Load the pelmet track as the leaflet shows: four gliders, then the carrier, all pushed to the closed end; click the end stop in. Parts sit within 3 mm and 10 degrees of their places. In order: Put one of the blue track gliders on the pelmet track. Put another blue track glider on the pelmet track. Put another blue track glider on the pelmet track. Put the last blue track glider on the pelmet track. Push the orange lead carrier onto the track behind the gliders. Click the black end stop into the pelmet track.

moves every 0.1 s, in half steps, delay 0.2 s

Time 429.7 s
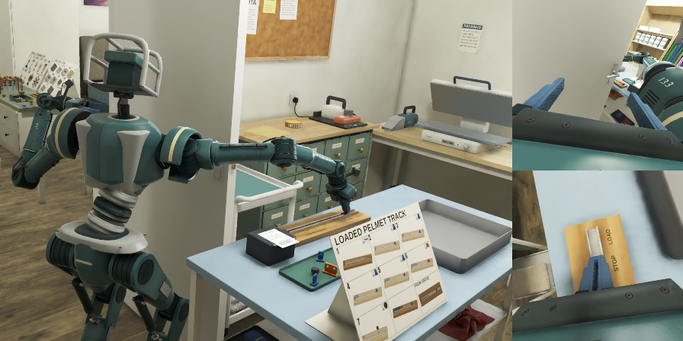C519 R605691714539585534566500425004e532619646 L362619744600507502502498400110e296683712

hold
R486502486
R472502473
R462502466
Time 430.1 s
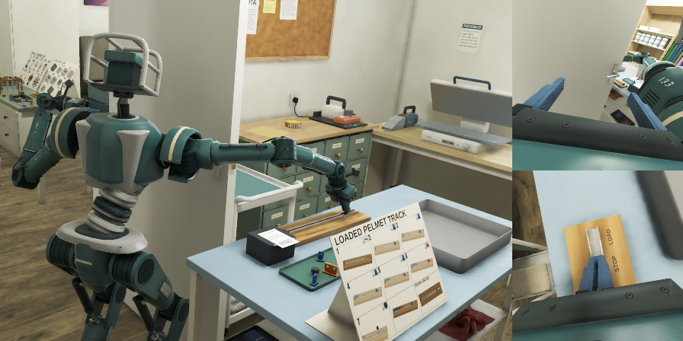C519 R604691714539585535566500425004e532619646 L362619744600507502502498400110e296683712

R464502469
R472502479
R483502490500500500512
hold
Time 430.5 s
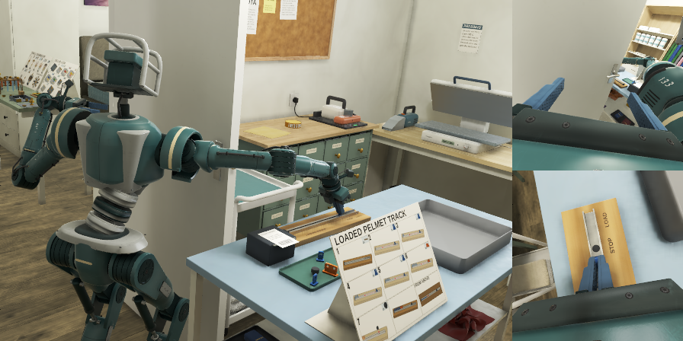C519 R597691707540585535566500425004e531624633 L362619744600507502502498400110e296683712

hold
hold
hold
hold
